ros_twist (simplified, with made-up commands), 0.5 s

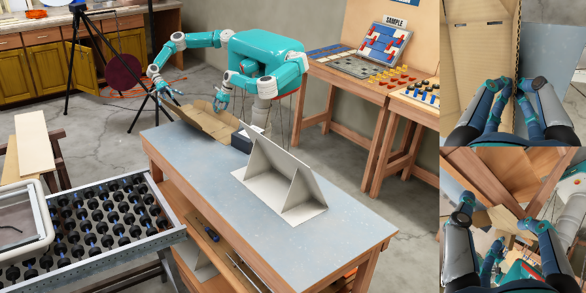R 501 -274 41, -1 78 -62, -100 -1 0, 126, tips 0 -74 122, 18 0 123, 0 98 107, -35 0 123. L 381 10 44, 28 -23 -93, -70 -71 -4, 4, tips 0 9 122, 7 0 123, 0 -8 123, -8 0 122. Base. Camera 1668 1508 1067, -55 -64 -54, -75 66 0

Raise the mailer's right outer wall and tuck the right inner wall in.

right_twist: {linear: {x: 0.000, y: 0.000, z: 0.000}, angular: {x: 0.00, y: 0.00, z: 0.00}}
right_gripper: {position: 0.126}
right_thumb: {thumb_x: 0.000, thumb_y: 0.000, thumb_z: 0.000}
right_index: {index_x: 0.000, index_y: 0.000, index_z: 0.000}
right_middle: {middle_x: 0.000, middle_y: 0.000, middle_z: 0.000}
right_ring: {ring_x: 0.000, ring_y: 0.000, ring_z: 0.000}
left_twist: {linear: {x: 0.000, y: 0.031, z: 0.044}, angular: {x: -0.42, y: 0.01, z: 0.00}}
left_gripper: {position: 0.000}
left_thumb: {thumb_x: 0.000, thumb_y: -0.005, thumb_z: -0.002}
left_index: {index_x: -0.006, index_y: 0.000, index_z: -0.004}
left_middle: {middle_x: 0.000, middle_y: 0.004, middle_z: -0.004}
left_ring: {ring_x: 0.005, ring_y: 0.000, ring_z: -0.004}
cmd_vel: {linear: {x: -0.001, y: 0.000}, angular: {z: 0.000}}
